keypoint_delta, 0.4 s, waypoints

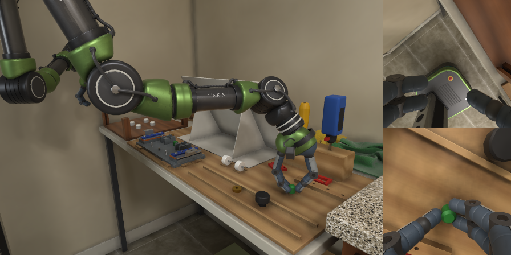R 237 330 581, 0 100 0, -91 0 41, 8, tips 0 -14 145, 12 11 146, -12 13 147. L -450 207 1145, 0 100 0, 99 0 -11, 40, tips 0 29 129, 12 -28 131, -12 -28 131. Base. Camera 366, -1 28 96, 100 5 0

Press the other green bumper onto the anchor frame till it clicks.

R446446547494500507507500494t500506498i500495498m500494498 L500500500495500501504500500t500500500i500500500m500500500 B500500500
